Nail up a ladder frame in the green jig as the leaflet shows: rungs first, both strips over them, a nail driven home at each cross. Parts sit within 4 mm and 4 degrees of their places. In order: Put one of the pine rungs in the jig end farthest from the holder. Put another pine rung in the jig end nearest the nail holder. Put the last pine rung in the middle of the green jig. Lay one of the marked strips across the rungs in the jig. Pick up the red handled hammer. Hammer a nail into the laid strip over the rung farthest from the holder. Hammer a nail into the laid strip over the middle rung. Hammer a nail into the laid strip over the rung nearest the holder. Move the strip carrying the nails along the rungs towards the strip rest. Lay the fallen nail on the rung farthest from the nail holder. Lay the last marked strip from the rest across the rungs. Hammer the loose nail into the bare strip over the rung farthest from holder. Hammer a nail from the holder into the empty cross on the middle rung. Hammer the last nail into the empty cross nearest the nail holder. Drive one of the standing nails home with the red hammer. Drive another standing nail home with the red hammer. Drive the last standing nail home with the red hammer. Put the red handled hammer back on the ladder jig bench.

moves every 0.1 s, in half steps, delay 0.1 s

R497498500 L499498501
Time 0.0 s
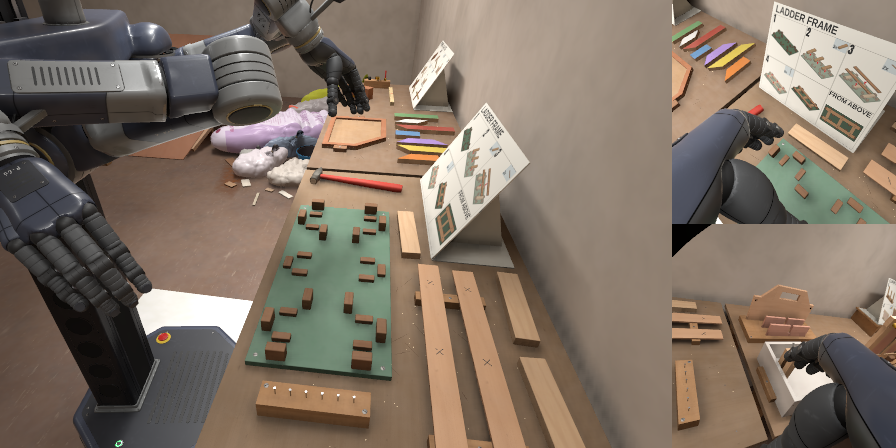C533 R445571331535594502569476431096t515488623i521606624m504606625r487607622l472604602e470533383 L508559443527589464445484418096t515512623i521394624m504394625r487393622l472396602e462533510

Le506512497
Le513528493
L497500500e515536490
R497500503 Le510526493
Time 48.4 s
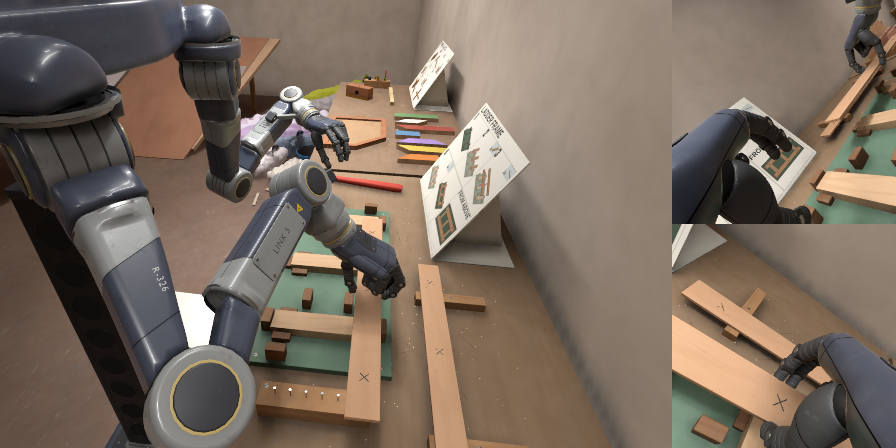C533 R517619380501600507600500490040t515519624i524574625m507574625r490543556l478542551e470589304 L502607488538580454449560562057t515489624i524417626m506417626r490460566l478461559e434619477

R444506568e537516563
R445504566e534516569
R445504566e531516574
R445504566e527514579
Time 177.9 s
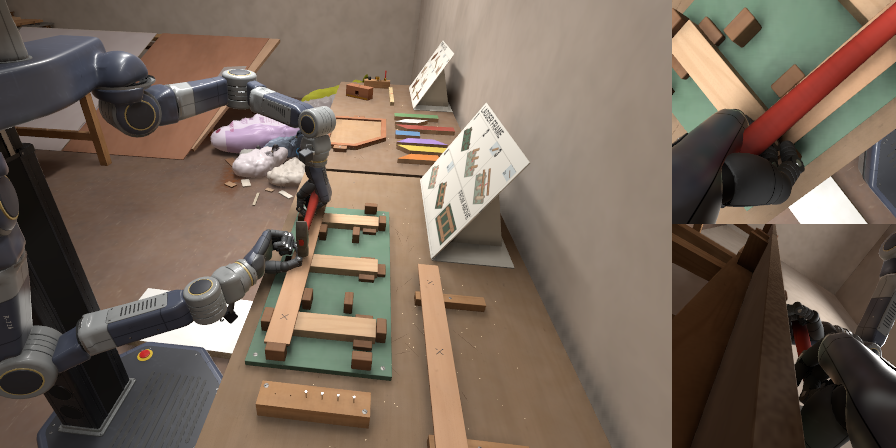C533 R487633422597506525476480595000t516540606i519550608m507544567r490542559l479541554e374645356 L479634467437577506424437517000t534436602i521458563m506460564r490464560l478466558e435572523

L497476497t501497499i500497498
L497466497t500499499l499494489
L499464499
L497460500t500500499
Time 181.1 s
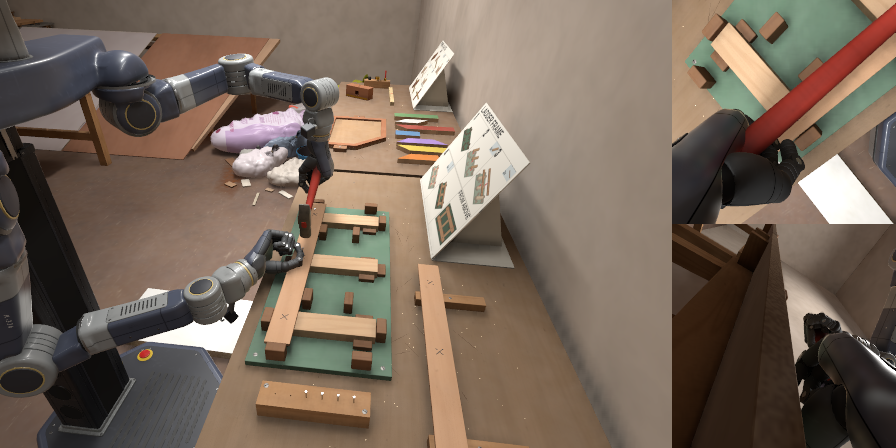C533 R487633422597506525477480595000t516540607i519550608m507544566r490542559l479541553e374645356 L480620473436576514425435511000t535435602i521458564m505460564r491463560l478466557e435562523

L498528496
L500512497
Li500499497
Rm500500501l500500501 L499496499
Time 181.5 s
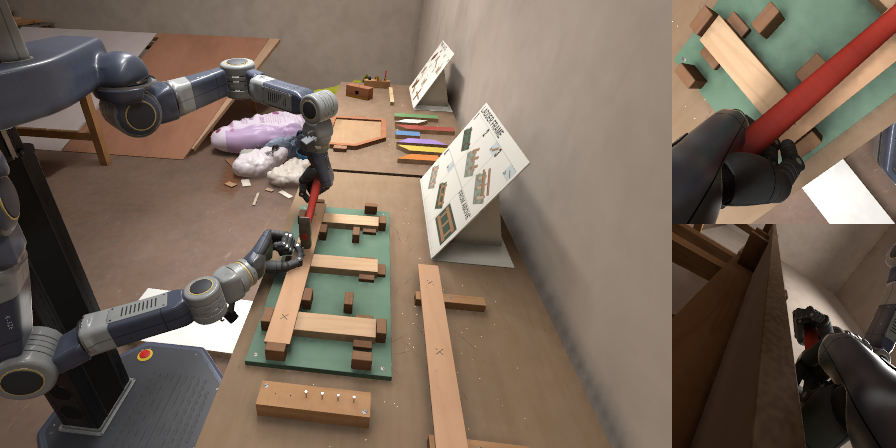C533 R487633422597506525476480595000t516540607i519550608m507544565r490542559l479541553e374645356 L480625473437576514424436511000t535435602i520458564m505460564r490464560l478466557e435565523

hold
Li501499497
Rr500500501 L498496496
L497496494
hold
L497496494
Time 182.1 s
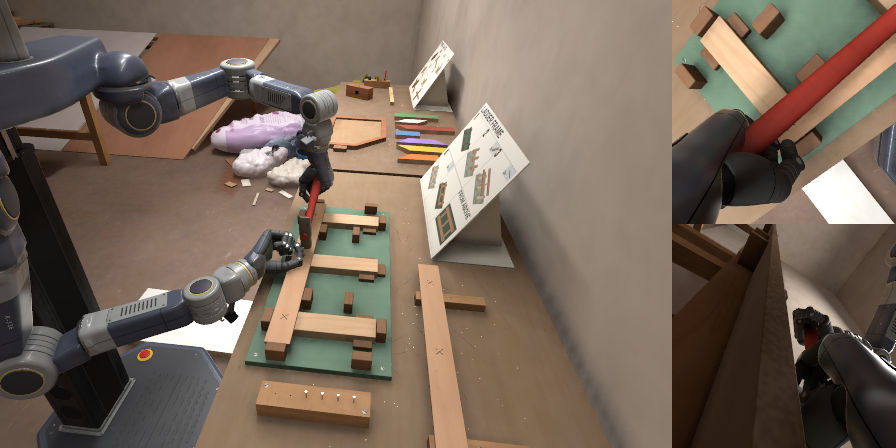C533 R487633422597506525477480595000t516540607i519550608m507544566r490542559l478541554e374645356 L480625473437577514424436511000t535435602i521458564m505460564r490464560l478466557e435565523

L497496494
L497496494
hold
hold
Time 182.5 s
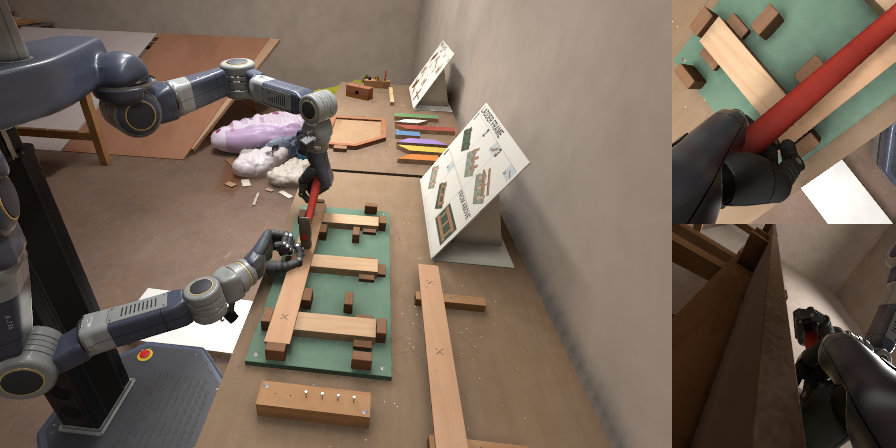C533 R487633422597506525477480595000t516540607i519550608m507544566r490542559l478541554e374645356 L480625473437577514424436511000t535435602i521458564m505460564r490464560l478466557e435565523

Li500499497
hold
Lm500499496
hold
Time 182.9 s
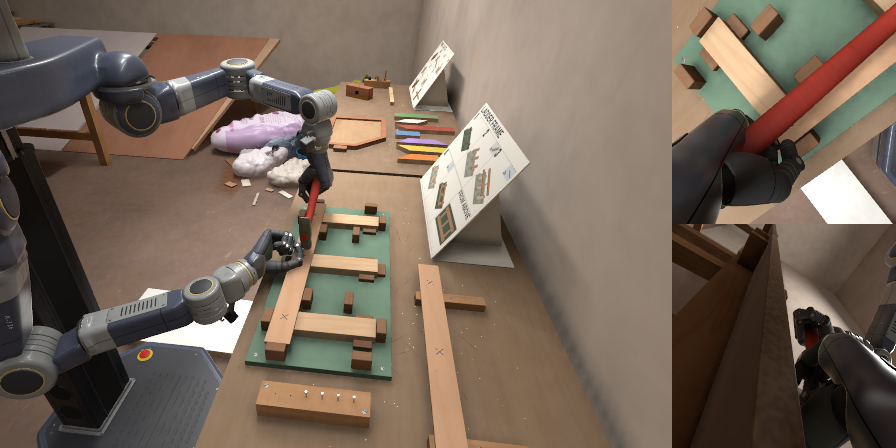C533 R487633422597506525476480595000t517540607i519550608m507544566r490542559l478541554e374645356 L480625472437577514424436511000t535435602i521458564m505460564r490464560l478466557e435565523

hold
L497496497m500499497
L496496496
L494496494
Lr499492494
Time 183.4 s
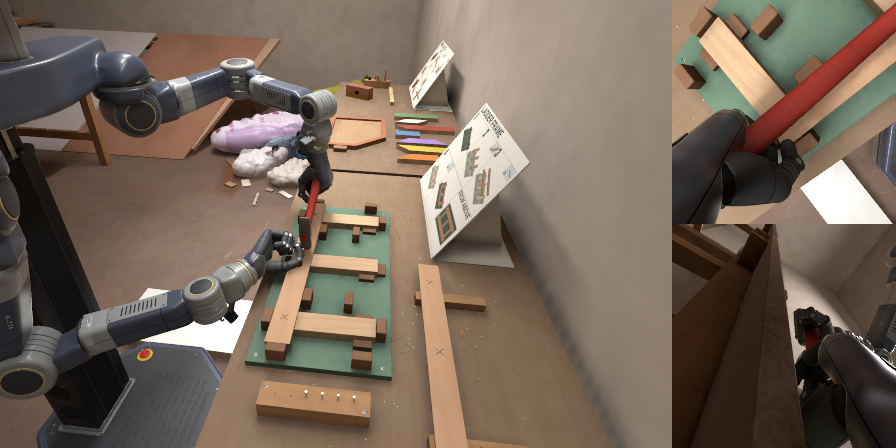C533 R487633422597506525476480595000t517540607i519550608m507544566r490542559l478541554e374645356 L480625472437577514424436510000t535435602i521458564m505460564r490464560l478466557e435565523

L494498497
L494498497
hold
hold
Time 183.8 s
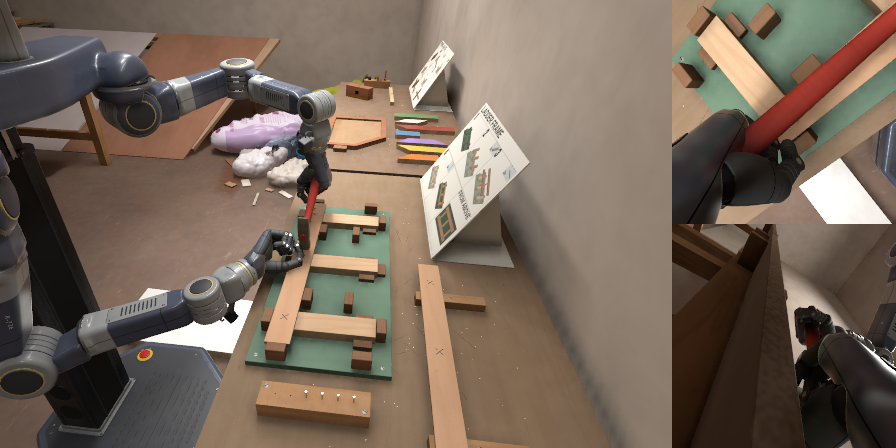C533 R487633422597506525476480595000t517540607i519550608m507544566r490542559l478541554e374645356 L479625472437577513424436510000t535435602i521458564m505460564r490464560l478466557e435565523

Lm500498498
hold
Li499498497
hold
Lr500493493
L499496499
L501496501
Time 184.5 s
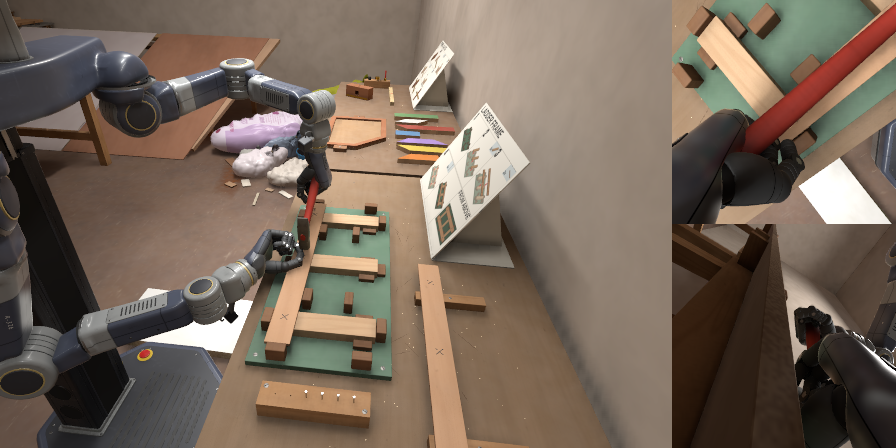C533 R487633422597506525476480595000t517540607i519550608m507544566r490542559l478541554e374645356 L479625472437577513424436511000t535435602i520458564m505460564r490463560l478466557e435565523

L502494504i501499497
L502490504l500493491
L502482504
L501474501494500500500
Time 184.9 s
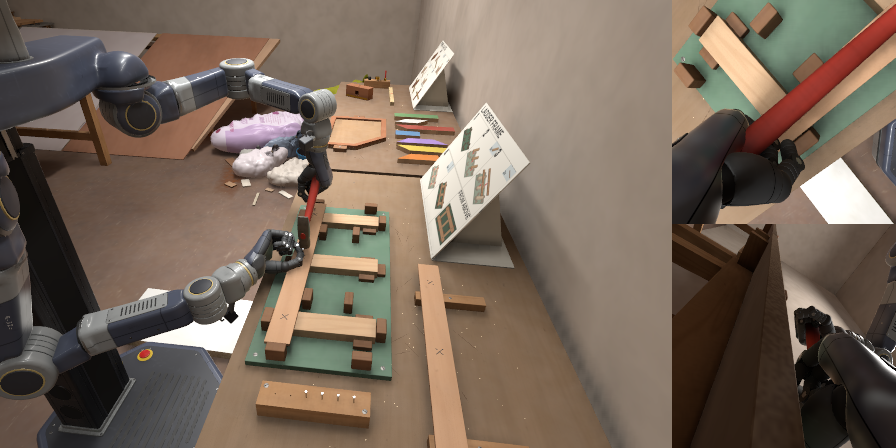C533 R487633422597506525476481595000t517540607i519550608m507544566r490542559l478541554e374645356 L480625473437577514424436511000t535435602i521458564m505460564r490464560l478466557e435565523

L499458499487500502500
L496440496480500503500e486486509
L493424493475500506500e486484509
L493414490472500506500e487486507
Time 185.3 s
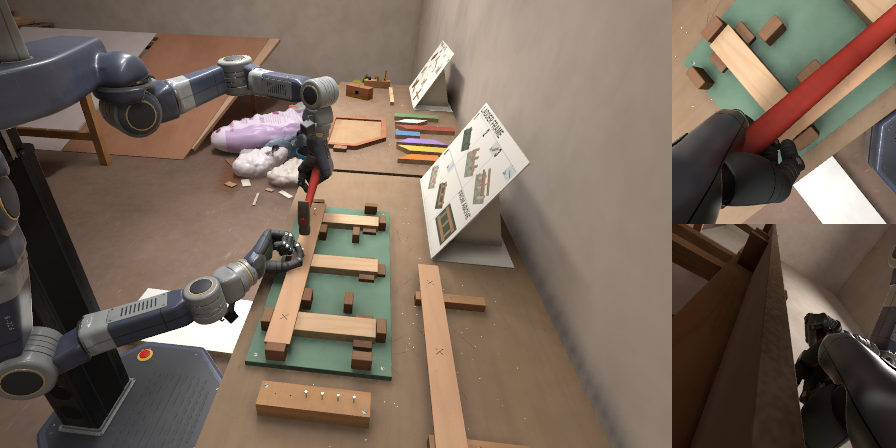C533 R487633422597506525476481595000t517540607i519550608m507544566r490542559l478541554e374645355 L479616473436576509426435515000t535435602i521458564m505460564r490464560l478466557e434562524

L494428492476500505500
L494450494480500503500
L496474496m500499497
L499490499r499493494
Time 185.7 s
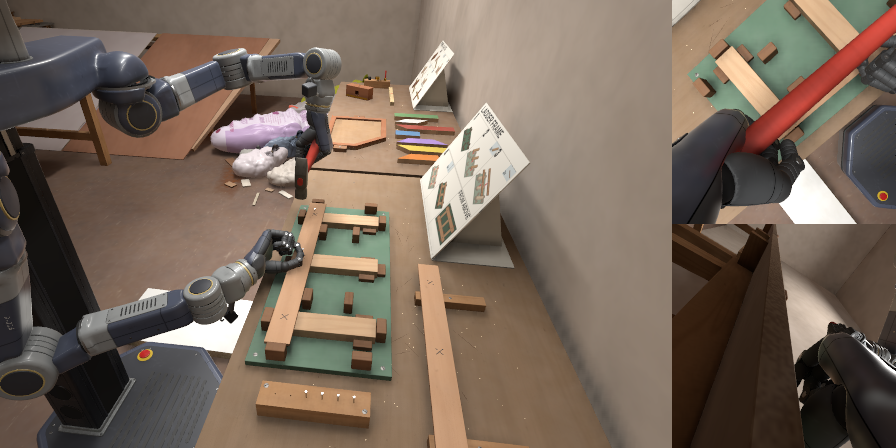C533 R487633422597506525476481595000t517540607i519550608m507544566r490542559l478541554e374645355 L478601471432574498428435525000t535435602i521458564m505460564r490464560l478466557e432559525

hold
hold
R496500499497500497500 L500500497496500496500
R496500499494500494500 L500500497497500492500
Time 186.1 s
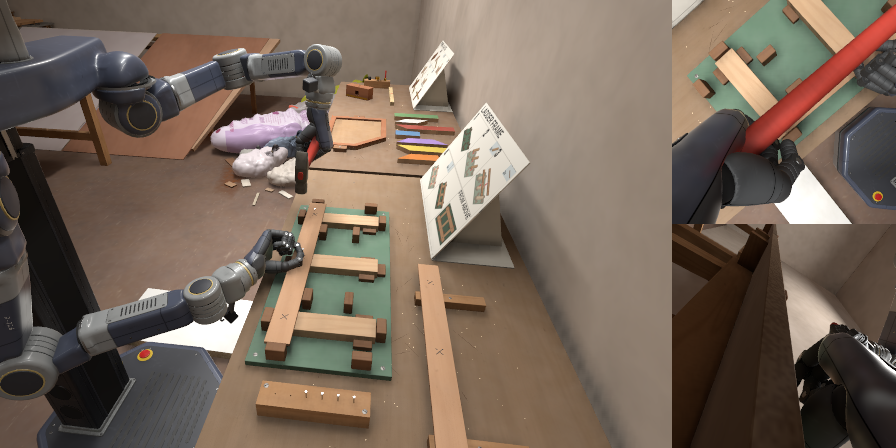C533 R487633422597506525476481595000t517540607i519550608m507544566r490542559l478541554e374645355 L478601471432573497429435525000t535435602i521458564m505460564r490464560l478466557e432559525

R496500499493500493500 L499498499496500493500m500498497
R496500499493500493500
R497500500493500493500
Lr499493493
